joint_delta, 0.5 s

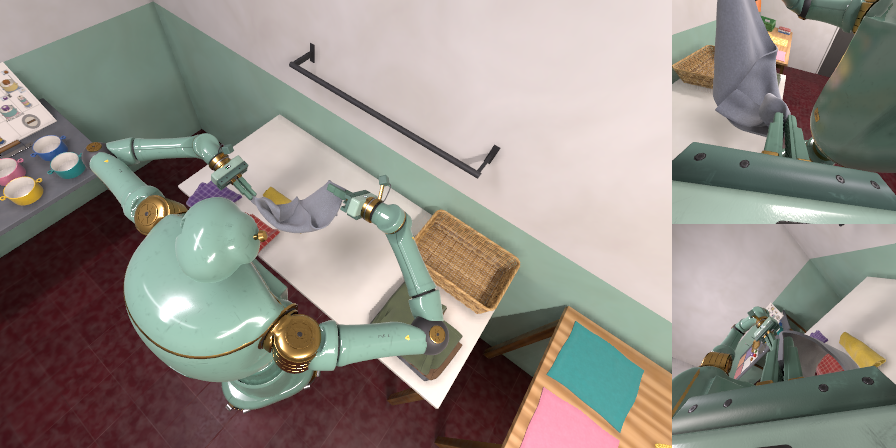R joints 81 49 -69 112 -51 44 -30, 422 -22 524, -2 99 -16, 83 -7 -56, 3. L joints 120 95 -122 134 -49 61 89, 289 200 419, 1 -92 -38, -100 -1 1, 6. Torso joints 428. Base. Camera -42 -366 1288, 42 29 -86, 64 -76 6

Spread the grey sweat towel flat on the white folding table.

R562508521532427525432498 L435475443464543455377502 B500500500
